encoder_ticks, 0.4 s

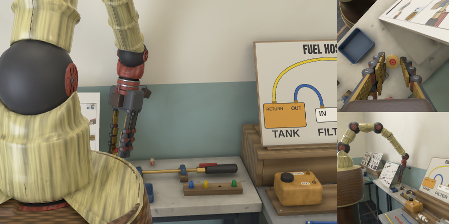R joints 11 33 47 63 9 51 -159, 602 -75 101, -20 17 -96, 63 77 0, 32. Torso joints 413. Camera -774 -200 748, 93 -1 -36, -2 -100 -1
2175,2426,2584,2760,2156,2624,242,32,413

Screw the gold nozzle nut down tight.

2190,2407,2596,2782,2204,2588,351,0,413
